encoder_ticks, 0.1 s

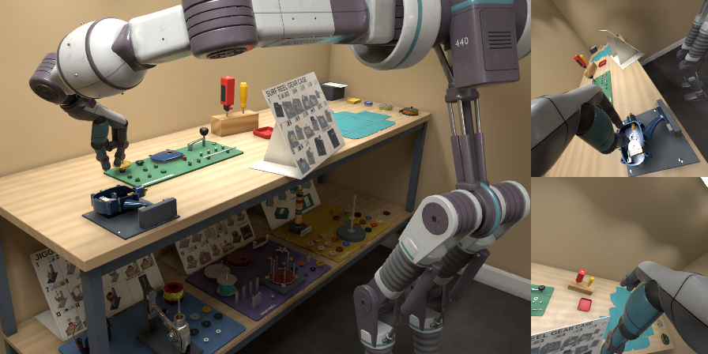R joints 119 21 -62 112 70 -114 81, 598 68 567, 0 0 -100, 100 0 0, 119, tips 21 -14 152, 30 130 154, 6 130 155. L joints 104 112 -104 81 -45 73 80, 290 811 150, 0 0 -100, -56 83 0, 2, tips 21 -42 153, 24 -75 155, 9 -54 93. Torso joints 500. Base. Camera -923 989 584, 83 -42 -37, -44 -90 3
3401,2283,1338,3324,2842,750,2965,119,21,-14,152,30,130,154,6,130,155,3226,3318,865,2971,1535,2882,2957,2,21,-42,153,24,-75,155,9,-54,93,500,0,0,2048

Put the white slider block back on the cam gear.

3401,2284,1338,3324,2842,750,2965,119,21,-14,152,30,130,154,6,130,155,3225,3324,865,2978,1537,2866,2970,2,21,-43,153,24,-75,155,9,-54,93,500,0,0,2048
